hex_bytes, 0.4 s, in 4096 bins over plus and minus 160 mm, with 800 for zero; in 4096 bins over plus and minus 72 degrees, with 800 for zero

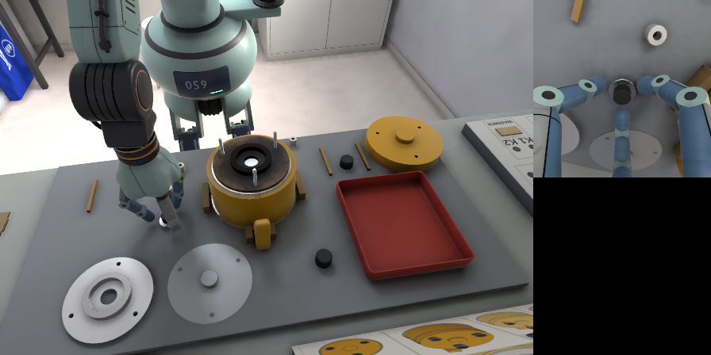R -191 481 350, 0 100 -1, 100 0 9, 39, tips 0 -28 147, 23 13 147, -24 14 146. Base. Camera 518, -2 74 67, 100 2 0

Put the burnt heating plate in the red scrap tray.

8008008008008008006BF80077E7FE86C8427FD79A8357FC800800800
